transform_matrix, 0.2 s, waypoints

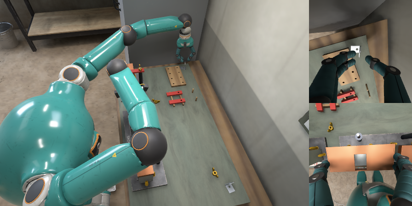R 329 116 164, 18 2 -98, 9 -100 0, 126, tips 0 -81 141, 12 81 142, -12 82 141. L 641 508 86, 14 -5 -99, 97 -21 15, 22, tips 0 20 146, 12 -19 147, -12 -19 147. Base. Camera 350 -397 854, 8 61 -79, 99 -11 1
right matrix: 0.980 0.087 0.178 0.329 0.085 -0.996 0.016 0.116 0.179 -0.001 -0.984 0.164; gripper: 0.126; thumb: 0.000 -0.081 0.141; index: 0.012 0.081 0.142; middle: -0.012 0.082 0.141
left matrix: 0.215 0.967 0.138 0.641 0.977 -0.210 -0.047 0.508 -0.017 0.145 -0.989 0.086; gripper: 0.022; thumb: 0.000 0.020 0.146; index: 0.012 -0.019 0.147; middle: -0.012 -0.019 0.147
base: 0.000 0.000 0.000

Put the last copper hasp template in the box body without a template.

right matrix: 0.981 0.088 0.173 0.322 0.086 -0.996 0.017 0.118 0.174 -0.002 -0.985 0.144; thumb: 0.000 -0.056 0.149; index: 0.012 0.061 0.149; middle: -0.012 0.061 0.149
left matrix: 0.215 0.967 0.138 0.642 0.977 -0.210 -0.047 0.508 -0.016 0.145 -0.989 0.086
